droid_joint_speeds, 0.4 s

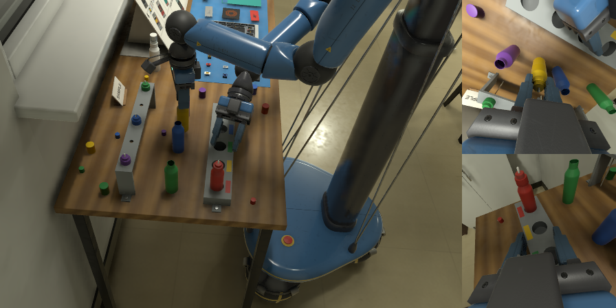R joints -43 -2 67 72 -30 -88, 350 174 67, 22 84 -50, 97 -25 0, 50. L joints -19 9 86 0 -96 -146, 473 84 129, -1 0 -100, -27 96 0, 24. Torso joints 765. Base. Camera 367 957 891, -3 -67 -74, -100 -4 8

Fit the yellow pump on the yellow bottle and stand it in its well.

[0.00, 0.00, -0.01, 0.00, 0.00, 0.00, 0.47, 0.07, -0.15, 0.28, 0.00, -0.17, 1.61, 1.00, 0.000, 0.000, 0.000, 0.000]
